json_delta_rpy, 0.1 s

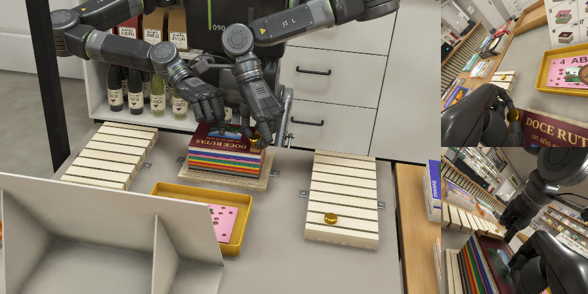R 498 60 884, 36 44 -82, 52 64 57, 0, tips 21 44 80, 17 50 125, 6 43 74, -10 40 66, -23 39 60. L 536 149 887, 1 0 -100, -69 -72 -1, 9, tips 18 -30 106, 19 -63 107, 6 -45 62, -10 -43 56, -22 -42 51. Camera 1547 304 1531, -82 -19 -54, -24 97 2

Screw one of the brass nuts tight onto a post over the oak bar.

{"left": {"position": {"x": 0.7, "y": 0.3, "z": -0.4}, "rotation": {"roll": -0.4, "pitch": 0.2, "yaw": -10.4}, "grip": 0.00}}
